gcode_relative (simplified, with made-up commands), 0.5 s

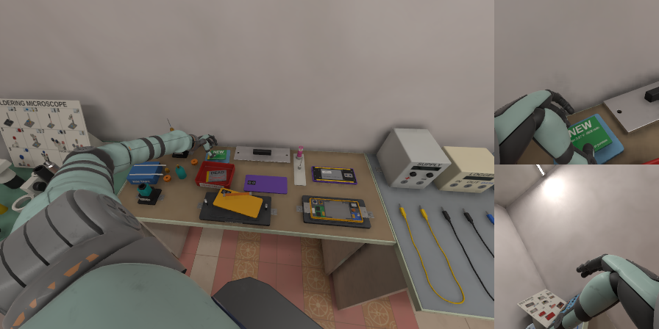R 296 -392 159, 100 5 8, 2 -93 36, 81, tips 13 -10 103, 18 89 104, 3 90 105. L 488 547 51, 31 -43 -85, -81 -58 0, 35, tips 13 -6 94, 12 -72 94, 5 -36 62. Base. Head 37 45. Camera 98 50 658, 50 42 -76, 60 -80 -5

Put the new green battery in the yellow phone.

T2 G91 G1 X2.0 Y4.7 Z-32.3 A0.0 B0.0 C0.0 S37.6
T2 M100 (thumb) -0.3 1.6 2.1
T2 M100 (index) 0.0 -1.0 2.1
